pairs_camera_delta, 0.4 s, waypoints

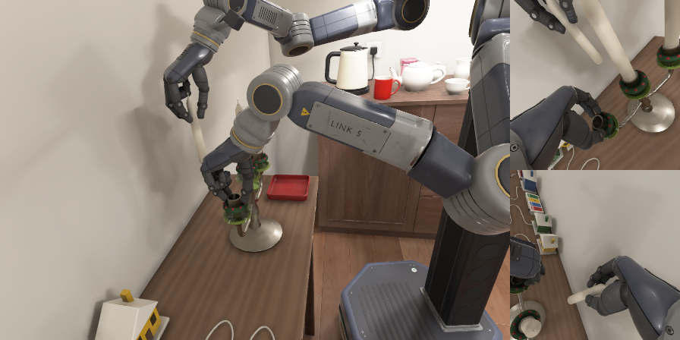R -132 -118 633, 10 87 48, -89 30 -35, 11, tips 15 32 125, 24 58 125, 6 58 126, -10 41 61, -21 40 55. L -40 47 587, 11 87 47, 88 14 -45, 28, tips 13 -25 125, 24 -68 125, 7 -67 125, -10 -40 59, -21 -40 54. Base. Camera 1288, -11 -87 -48

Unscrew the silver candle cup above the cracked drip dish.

R: position x=-1 y=+0 z=+0 rotation rx=+0.1 ry=+0.4 rz=-0.3 grip=-11 thumb thumb_x=+0 thumb_y=+4 thumb_z=-1 index index_x=+0 index_y=-1 index_z=-1 middle middle_x=+0 middle_y=-3 middle_z=-1 ring ring_x=+0 ring_y=-1 ring_z=+1 little little_x=+1 little_y=+0 little_z=+1 | L: position x=-1 y=+0 z=-1 rotation rx=+5.0 ry=+37.4 rz=+20.3 grip=-1 thumb thumb_x=+0 thumb_y=+0 thumb_z=+0 index index_x=+0 index_y=+0 index_z=+0 middle middle_x=+0 middle_y=+0 middle_z=+0 ring ring_x=+0 ring_y=+0 ring_z=+2 little little_x=+0 little_y=+0 little_z=+3 | base forward=-1 left=+0 turn_left=+0.0
